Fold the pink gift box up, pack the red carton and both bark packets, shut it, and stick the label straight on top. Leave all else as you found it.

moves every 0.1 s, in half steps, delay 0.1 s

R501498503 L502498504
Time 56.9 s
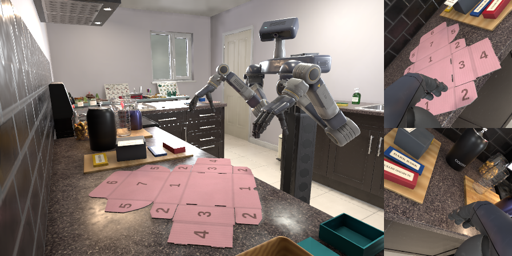C513 R512547571500600500401500483096t515488623i521606624m504606625r487607622l472604602e593548573 L569553463500600500599500517096t515512623i521394624m504394625r487393622l472396602e644557482

L515526514505496496500
L536568529514492490500e537530547
R503500502 L547602553522490488500e544552577
L548616575528488489500e545558599
L532602581529490492500e534550597
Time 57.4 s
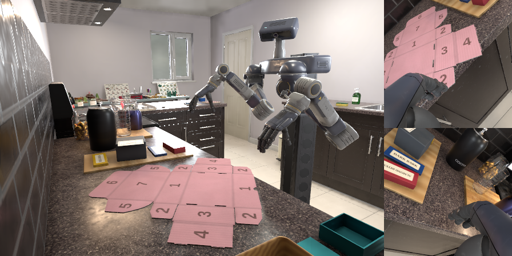C513 R512548570500600500401500483096t515488623i521606624m504606625r487607622l472604602e592548573 L576570471507599513597490522096t515512623i521394624m504394625r487393622l472396602e650564491

L515576578525494497500e529528579
L493560590526496504500e510536582
L476558615531496510500
L456538619532498517500
L443510603527500521500
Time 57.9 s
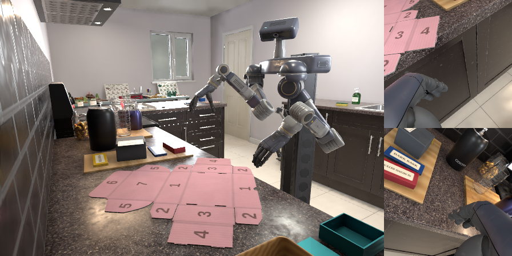C513 R512548570500600500401500483096t515488623i521606624m504606625r487607622l472604602e593548573 L575590499503592540596487524096t515512623i521394624m504394625r487393622l472396602e654577518

L428484589522502525500
L413462583518502532500
L410446569514502535500
L418438552509504531500e430530518
L433438536504504528500e416530518
